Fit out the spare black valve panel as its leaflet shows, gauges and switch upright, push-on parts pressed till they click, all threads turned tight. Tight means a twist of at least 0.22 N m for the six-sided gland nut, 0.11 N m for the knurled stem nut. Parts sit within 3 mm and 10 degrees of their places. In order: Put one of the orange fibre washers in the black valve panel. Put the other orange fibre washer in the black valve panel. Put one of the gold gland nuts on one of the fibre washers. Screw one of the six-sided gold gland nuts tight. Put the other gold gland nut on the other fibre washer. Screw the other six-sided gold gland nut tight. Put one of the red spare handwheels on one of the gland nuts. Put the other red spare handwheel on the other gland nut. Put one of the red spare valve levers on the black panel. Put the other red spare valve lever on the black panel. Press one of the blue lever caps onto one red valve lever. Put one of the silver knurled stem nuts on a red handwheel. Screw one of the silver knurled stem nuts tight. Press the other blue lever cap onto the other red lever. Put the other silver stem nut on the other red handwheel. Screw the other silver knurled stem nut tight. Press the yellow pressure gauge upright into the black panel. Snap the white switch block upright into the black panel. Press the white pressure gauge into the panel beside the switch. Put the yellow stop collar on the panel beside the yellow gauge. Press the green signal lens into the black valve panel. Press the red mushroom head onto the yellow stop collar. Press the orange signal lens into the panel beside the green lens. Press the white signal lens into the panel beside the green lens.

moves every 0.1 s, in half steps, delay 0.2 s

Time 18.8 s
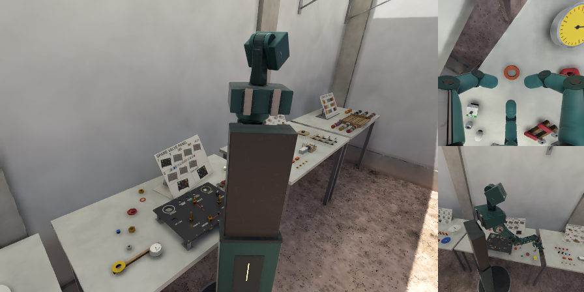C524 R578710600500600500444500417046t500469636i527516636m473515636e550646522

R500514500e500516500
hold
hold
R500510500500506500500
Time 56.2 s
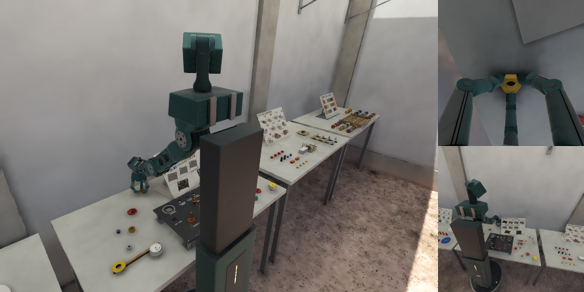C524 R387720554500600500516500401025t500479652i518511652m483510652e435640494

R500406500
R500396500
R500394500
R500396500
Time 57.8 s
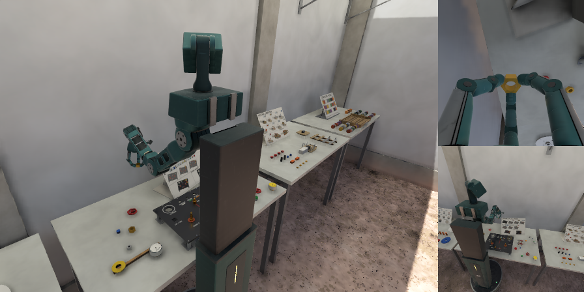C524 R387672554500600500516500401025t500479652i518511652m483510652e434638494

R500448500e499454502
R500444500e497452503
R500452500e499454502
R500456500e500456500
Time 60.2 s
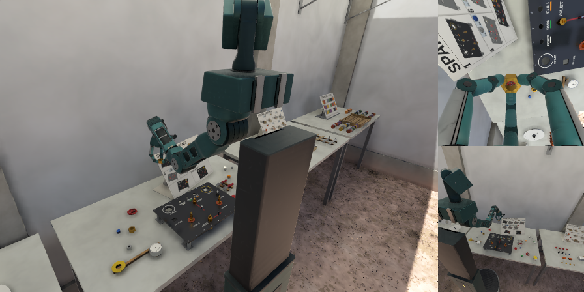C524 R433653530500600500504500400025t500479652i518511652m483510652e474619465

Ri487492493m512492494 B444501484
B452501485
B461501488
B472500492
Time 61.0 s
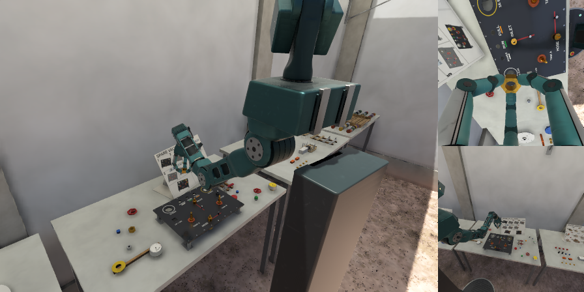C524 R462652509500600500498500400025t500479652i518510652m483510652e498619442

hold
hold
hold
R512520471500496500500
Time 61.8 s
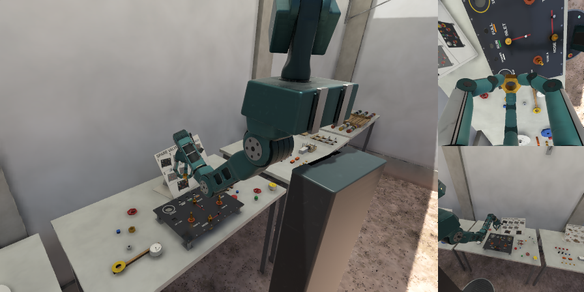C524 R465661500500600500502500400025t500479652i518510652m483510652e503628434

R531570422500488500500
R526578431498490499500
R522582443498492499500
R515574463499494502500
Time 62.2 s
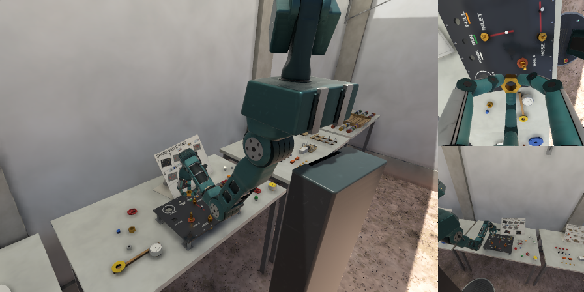C524 R472676484500600501510501401025t500479652i518510652m483510652e514640418

R508560481499496502500
R504534493
hold
hold
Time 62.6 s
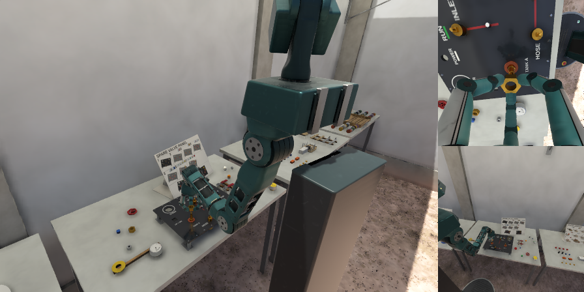C524 R474689479500600500513500401025t500479652i518510652m483510652e519643412

hold
R500502500
R500506500
R500510500
R500510500
R500512500
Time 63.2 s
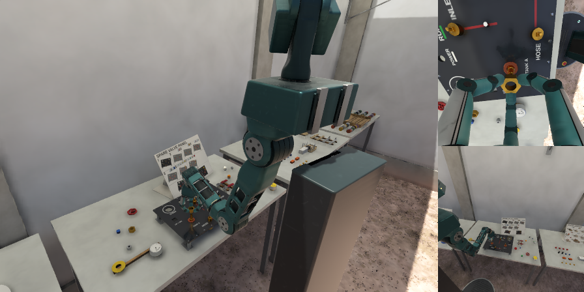C524 R474689479500600500513500401025t500479652i518510652m483510652e519643412

R500512500
R500510500
R500510500
R500512500
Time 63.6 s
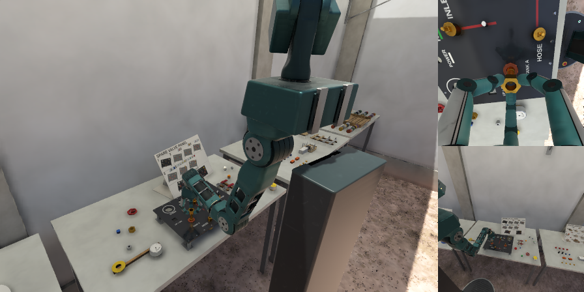C524 R474692479500600500513500401025t500479652i518510652m483510652e519643411

R500512500i487492493m512492494
R500510500i487492493m512492494
R500510500i487492493m512492494
R500512500i487492493m512491494
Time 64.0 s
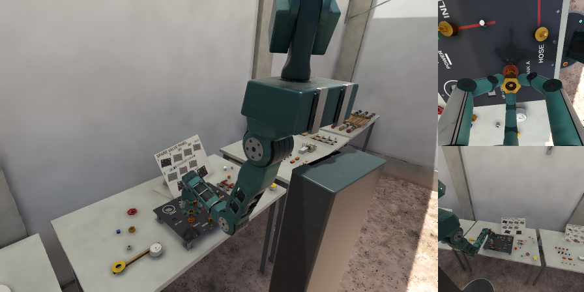C524 R474695479500600500513500401025t500479652i518510652m483510652e519643411

R500512500i487492493m512491494
R500510500i487492493m512491494
R500510500i487492493m512491494
R500512500i487492493m512491493
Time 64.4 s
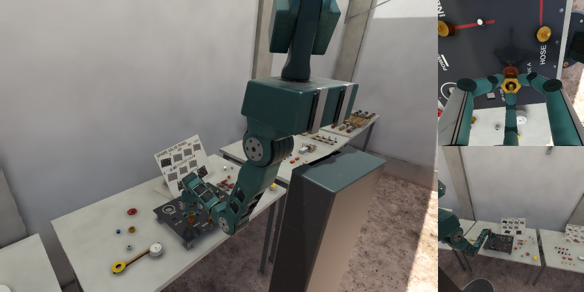C524 R474697479500600500513500401025t500479652i518510652m483510652e519643411

R500512500i487492493m512491493
R500510500i487492493m512491493
R500510500i487492493m512491494
R500512500i487492493m512491494
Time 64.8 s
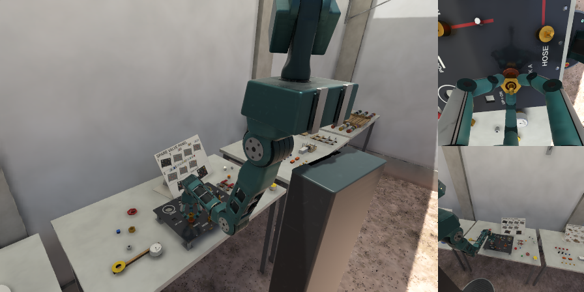C524 R474700479500600500513500401025t500479652i518510652m483510652e519643411

R500512500i487492493m512491494
R501512498i487492493m512491493
R500508500i487492493m512491493
Ri487492493m512491493
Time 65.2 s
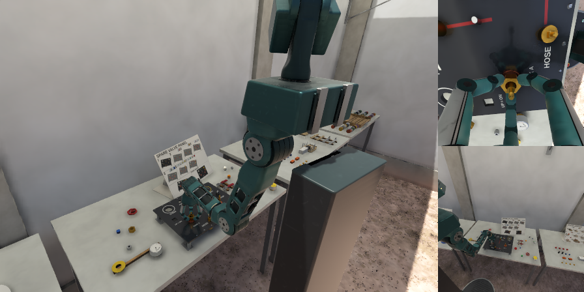C524 R474702479500600500513500401025t500479652i518510652m483510652e519643411

Ri487492493m512491494
Ri487492493m512491494
Ri487492493m512491494
R502502501500520500500i487492493m512491494
R502504501500564500500m512491494
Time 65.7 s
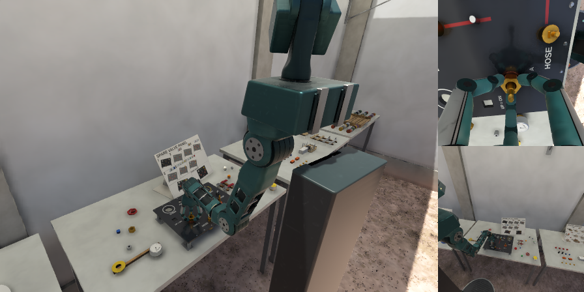C524 R474703479500600500513500401025t500479652i518510652m483510652e519643411

R502504501498598499500i487492494m512491494
R502502501498612499500i488492494m512491494
R502502501500614497500i488492494m512491494
R502502501500614497500i487492494m512491494
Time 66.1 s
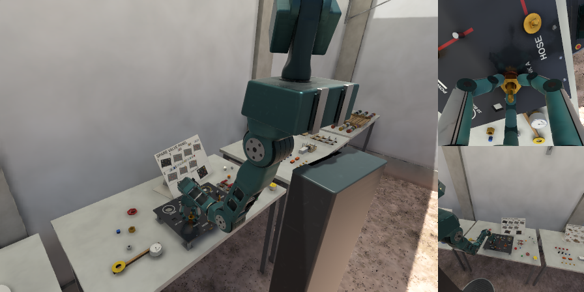C524 R474703479499600500464499407025t500479651i518510652m483510652e512640416

R500502500498614499500m512491494
R500502500498614499500m512491494
R502502501498614499500m512491493
R502502501498612499500m512491493
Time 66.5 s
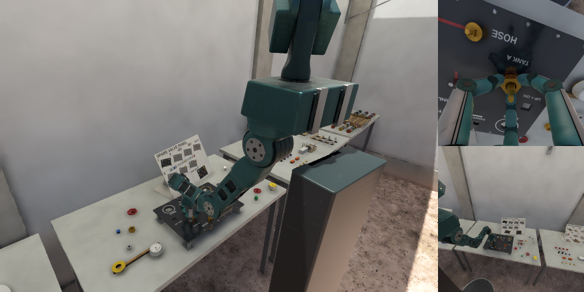C524 R474703479499600500407499464025t500479651i518510652m483510652e502631427

R500502500498594499500t500505498i493495497m507495497
R501502498498552499500t500501500i499499500m501500500
R501502498497498500500t500499500i501500500m499500500
R500504500499440502500t500498500i501501500m499501500
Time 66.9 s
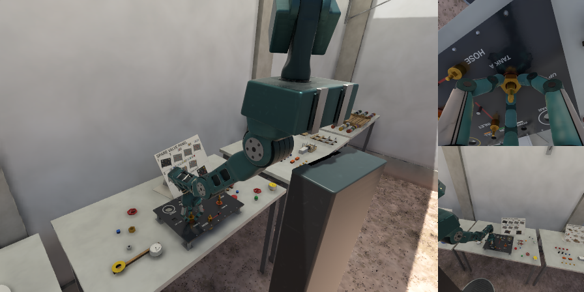C524 R474703479500600501406500535025t500478652i518511652m483510652e497623437

R500504500499400502500t500498500i501501500m498501500
R500500497500386500500t500498500i502501500m498501500
R501500498500384500500t500497499i503502499m497502499
R501500498502386501500t500497499m497502499
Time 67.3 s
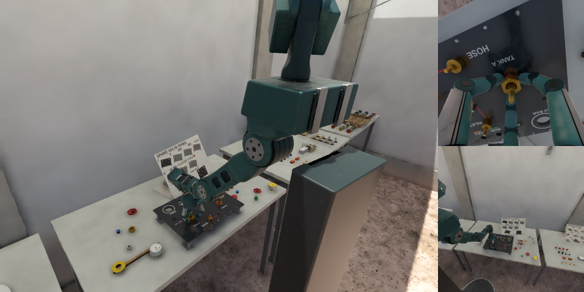C524 R474703479500600499401500488031t500475652i521512653m480511653e501630428

R500500500502386501500t500498500m498501500
R500500500503386500500m497501500
R500500500502386501500t500500501i501500501
R500500500502386501500
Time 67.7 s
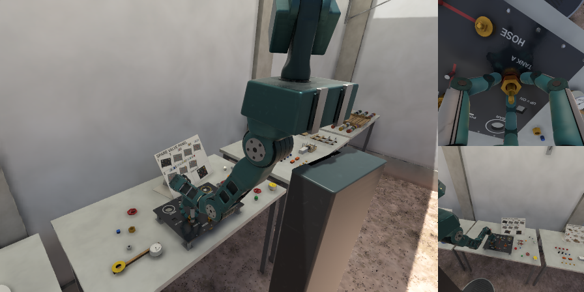C524 R474703479500600499443499418038t500472651i524514652m477513652e511639417

R500500500502408501500t500503501i497498501m503498501
Rt500504500i496498500
R500500500500510503500t500505500i495497500m504498500
R499500502500564503500t500505500i495497500m505497500
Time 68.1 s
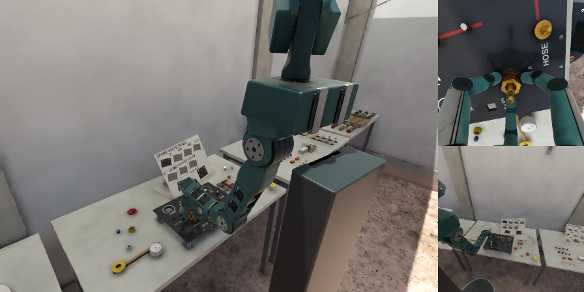C524 R474703479501600500506500400038t500473652i524514653m476514652e518643412

R497500500500598500500t500505500m505497500
R500500500500610500500t500502499i498499499m502499499
R500502500500612500500t500505497i492496496m507496496
R499502502498614499500t500510495i487493493m512493493
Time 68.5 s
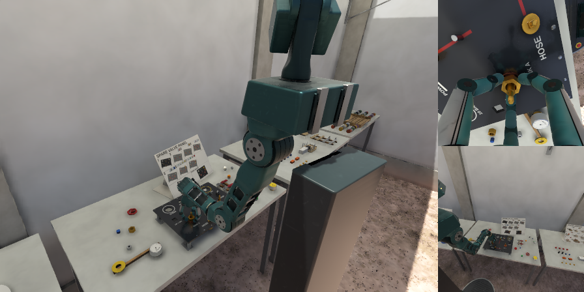C524 R474703479500600500462500407029t500477653i520511653m480512654e512640416

R499500502498612499500t500511495i486492493m514492493
R499498502498612499500
R499498502498612499500
R499498502498612499500
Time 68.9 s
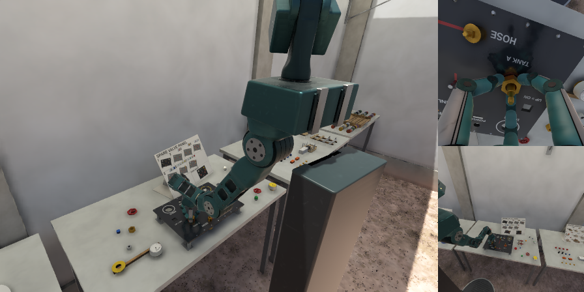C524 R474703479499600501406500465027t500478652i519511652m481511652e502631427

R502498501498592499500t500506498i492495497m507496497
R502498501497554500500t500501500i499500500m501500500
R502498501499500502500t500499500i501500500m499500500
R500500500499440502500t500498500i501501500m499501500
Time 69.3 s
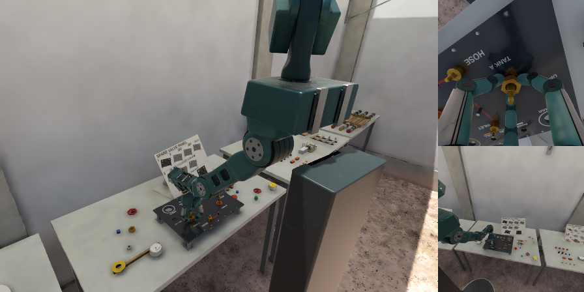C524 R474703479501600501406500534027t500478652i519511652m481511652e497622437

R498500499499400502500i501501499m498501499
R498500499500388500500t500497500i502501500m497502500
R501500498500386500500m497502500
R501500498500386500500i502501500
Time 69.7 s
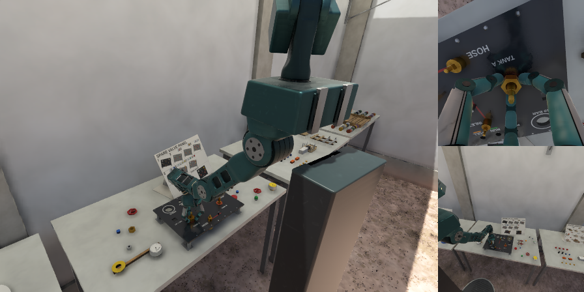C524 R474703479500600500401499488031t500476652i521512652m479512652e501630428

R501500498503386500500
R501502498502386501500t500499500i502501500
R501502498500386500500m499501500
R501500498500386500500t500498500
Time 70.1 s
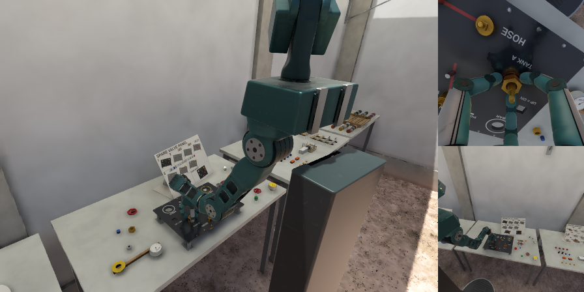C524 R474703479500600500434500424036t500474652i523513652m477513652e509638419

R500500500502410501500t500504500i496498500m503498500
R499500502502456501500
R500502500500510503500i495497500
R500502500499564502500t500504500i495497500m504498500
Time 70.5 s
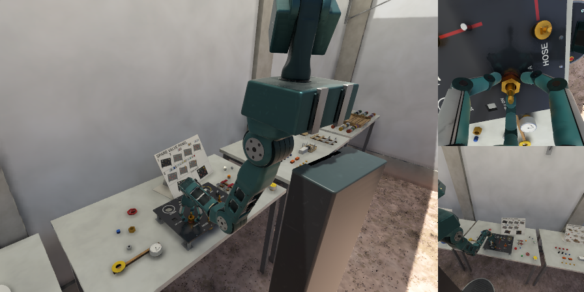C524 R474703479501600500510500401035t500475652i522513653m477513652e519643411

R498502499499600502500t500499500i498499500m499500500
R498500499500612500500t500504498i495497497m505497498
R497500500501612498500t500508497i490494495m510494496
R499500502498612499500t500512495i487492493m514492494
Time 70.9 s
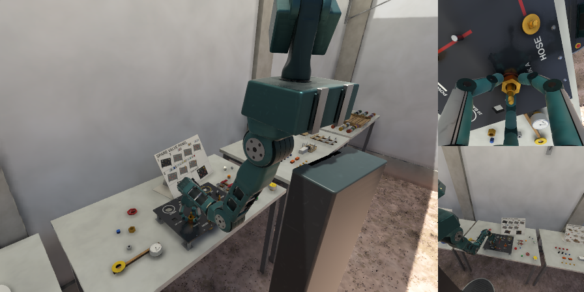C524 R474703479499600500471499404031t500476653i520511653m479512653e515641414

R499500502498612499500
R499500502498612499500m512493494
R499498502498612499500
R499498502498612499500
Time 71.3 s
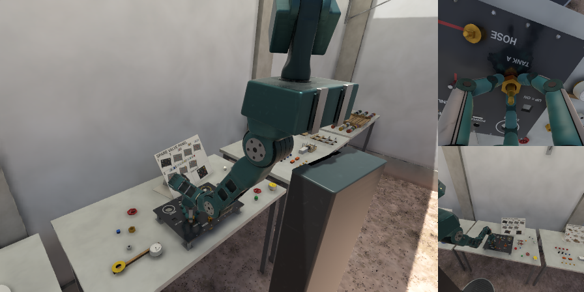C524 R474703479500600500407500464027t500478652i519511652m481511652e502631427

R500498503498594499500t500505498i493496497m506496497
R500498503499554502500t500501500i499500500m501500500
R500498503499500502500t500499500i501500500m499500500
R500500500499440502500t500499500i501500500m498501500
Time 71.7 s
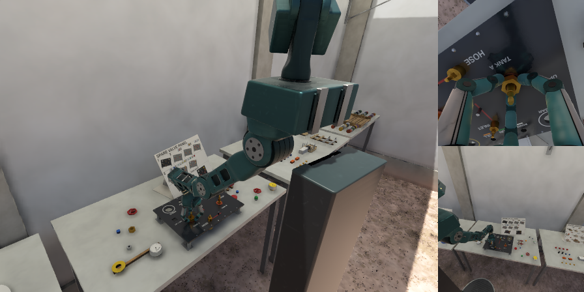C524 R474703479501600500406500534028t500478652i519511652m480511652e497623437

R498500499500402500500t500498500i501501500m498501500
R500500497500388500500t500497499i502501499m497502500
R501500498500386500500t500497500i503502500
R501500498500386500500
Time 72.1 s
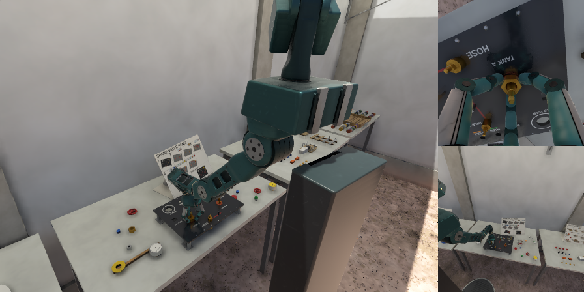C524 R474703479500600500400500498032t500476652i521512653m479512652e499628431

R501500498501386498500
R501502498501386498500t500499500m499501500
R501502498502386501500
R501500498500388503500
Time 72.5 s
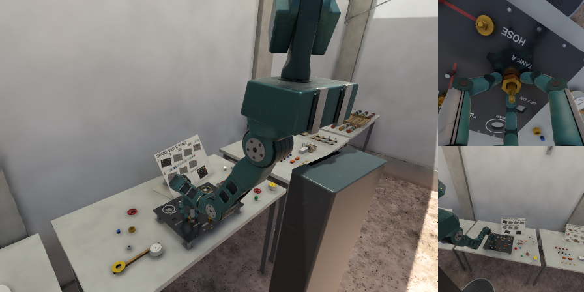C524 R474703479501600499443500418037t500473652i524514652m477513652e511639417

R500500500502410501500t500504501i496498500m503498501
R500500500502456501500
R500502500t500504500i496497500
Rt500506500i496497500m505497500
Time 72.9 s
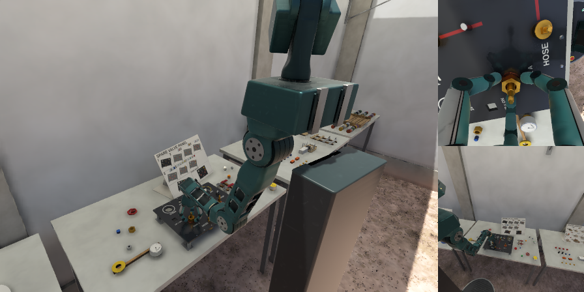C524 R474703479501600500510500401035t500475653i522513653m477513652e519643411

Ri499500500m501499500
Rt500504498i495497497m505497497
Rt500507496i489494495m511494495
R501502498500522500500t500509495i487493493m513493493
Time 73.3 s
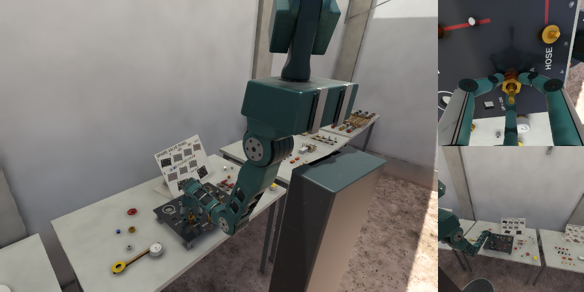C524 R474703479500600500511500401030t500478653i520512653m479512653e519643411

R500500500500564500500t500507497i490495496m510494496
R498500499498598499500
R500500500500610500500t500508497i490495496m510494496
R500500500500610500500t500509496i489494495m512493495
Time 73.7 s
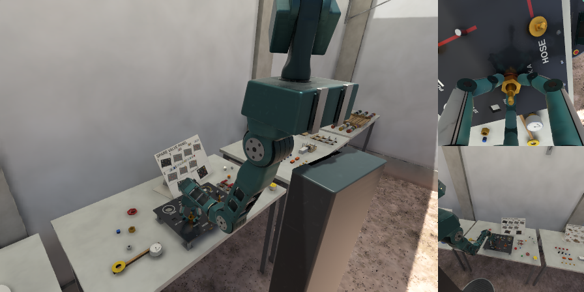C524 R474703479500600500481500402028t500478652i519511652m480511652e517642412

R499500502500612500500t500510496i487493494m513493494
R499500502498612499500m514492494
R499498502498610499500
R499498502498612499500m513493494
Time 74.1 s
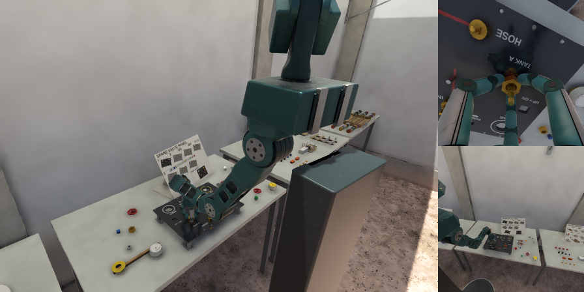C524 R474704479500600500410500456027t500478652i519511652m481511652e504634424

R499498502499612502500
R499498502499592502500t500506498i493496497m507496497
R499498502499552502500t500501500i499500500m501500500
R499500502499500502500t500499500i501500500m499500500
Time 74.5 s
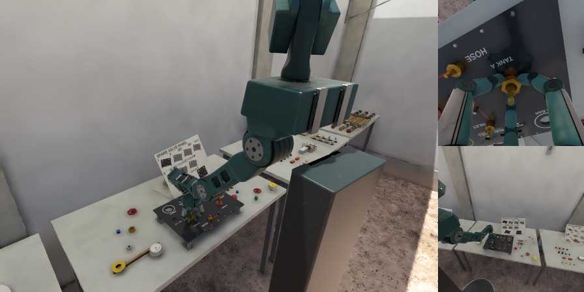C524 R474704479500600500405500530028t500478652i519511652m480511652e498624436

R499500502499440502500t500499500i501501500m499501500
R500500500500400500500t500498500i501501500m498501500
R501500498500388500500t500497500i502501500m497502500
R500500497500386500500t500496500i503502500m497502500
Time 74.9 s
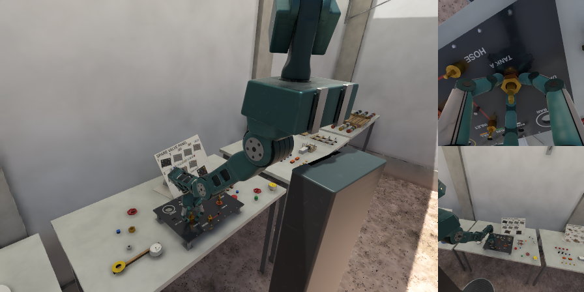C524 R474703479500600500400500498031t500476653i521512652m479512653e500628432

R498500499500386500500
R501502498503386500500
R503502500502386501500
R501502498502386501500
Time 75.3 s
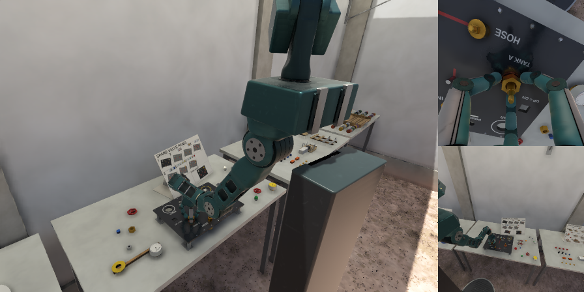C524 R474703479500600499434500425038t500472653i524514653m476514653e508638419

R500500500502386501500
R500500500502408501500t500505500i496497500m505497500
hold
R500502500500512500500t500505500i496497500
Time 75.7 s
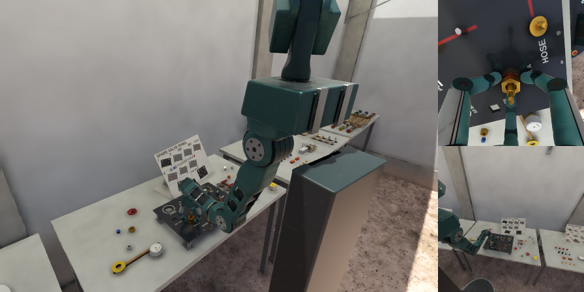C524 R474703479500600500507500400037t500473653i523513653m477513653e518643412

R500502500500564500500t500505500i495497500m500500499
R498502499500598500500t500503499i497498499m504498498
R500502500500610500500t500506497i492496496m510494496
R498500499500612500500t500510495i487493493m515491494
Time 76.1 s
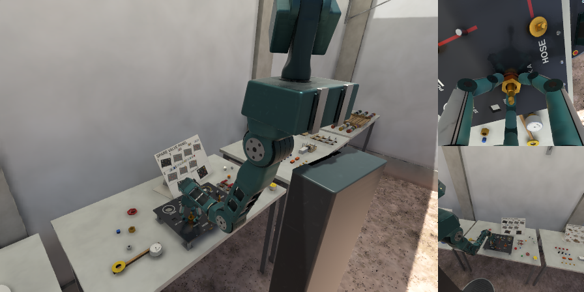C524 R474703479500600500472500404031t500477653i520512653m479512653e514641414

R500500500500612500500t500511495i486492493m515491493
R499500502498614499500
R499498502498612499500
R499498502498612499500m513492494
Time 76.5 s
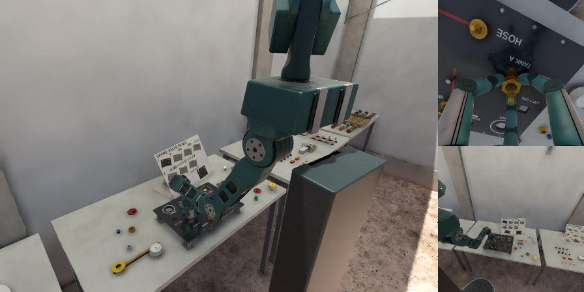C524 R474704479500600500410500455027t500478652i519511652m481511652e504634424

R499498502499612502500
R500498500497592500500t500506498i492496497m508496497
R500498500497554500500t500501500i499500500m501500500
R499498502500500500500t500499500i501500500m499500500
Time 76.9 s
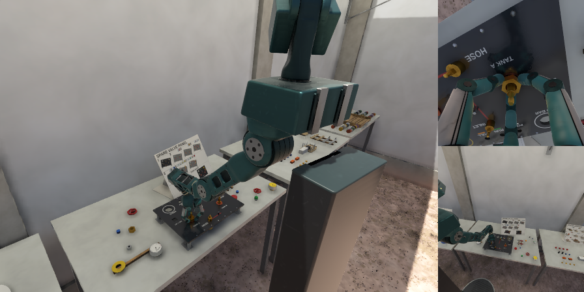C524 R474704479500600501405500530028t500478652i519511652m481511652e498624436

R499500502499440502500t500499500i501501500m499501500
R500500500499400502500t500498499i501501499m498501499
R500500497500386500500t500497500i502501500m497502500
R500500497501386498500t500497500i503502500m497502500
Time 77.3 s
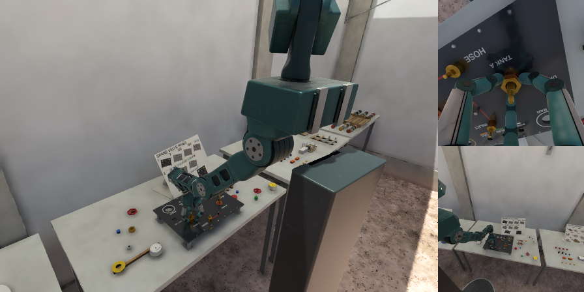C524 R474703479499600500400499498031t500476652i521512652m479512652e499628432

R501500498501386498500t500497500
R503502500500386500500
R501502498500386500500m499501500
R501500498502386501500
